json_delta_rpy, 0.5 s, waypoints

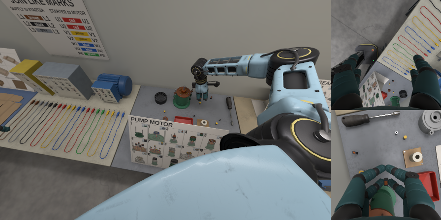R 415 -439 127, -24 -24 -94, -70 71 0, 0, tips 19 -8 130, 19 6 130, -19 11 131, -19 -11 132. L 398 383 354, 0 0 -100, 100 0 0, 112, tips 19 66 131, 19 -66 131, -19 -66 131, -19 66 131. Base. Head -26 57. Camera 116 -30 687, 49 -23 -84, -43 -90 0

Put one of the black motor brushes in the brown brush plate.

{"right": {"position": {"x": 58.1, "y": 5.3, "z": 70.0}, "rotation": {"roll": -0.1, "pitch": 0.1, "yaw": 40.9}, "thumb": {"thumb_x": 0.0, "thumb_y": 1.4, "thumb_z": -0.7}, "index": {"index_x": 0.0, "index_y": -2.4, "index_z": -1.1}, "middle": {"middle_x": 0.0, "middle_y": -6.5, "middle_z": -2.5}, "ring": {"ring_x": 0.0, "ring_y": 7.0, "ring_z": -2.5}}, "left": {"position": {"x": 0.3, "y": -0.2, "z": -0.2}}, "base": {"forward": 0.3, "left": 0.3, "turn_left": 0.0}, "head": {"pan": 0.1, "tilt": 0.0}}
